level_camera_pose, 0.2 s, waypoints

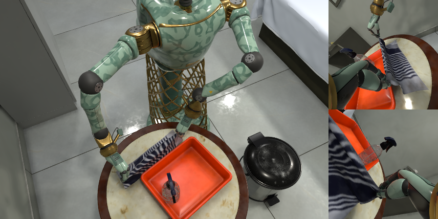R -188 997 362, -2 96 -29, 66 -20 -73, 0, tips 13 36 105, 18 44 106, 3 40 106. L 34 995 546, -3 99 12, 51 -9 85, 0, tips 15 -35 105, 17 -45 106, 4 -37 105. Camera 1607, -3 83 55, 100 4 0
R453749340498596471566480427000t500500500i500500500m500500500 L508749387497599512551491585000t500500500i500500500m500500500

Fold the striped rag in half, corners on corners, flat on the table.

R455748337498596471566480427001t501513495i499492497m501495497 L511748384t498487495i500512495m499502499
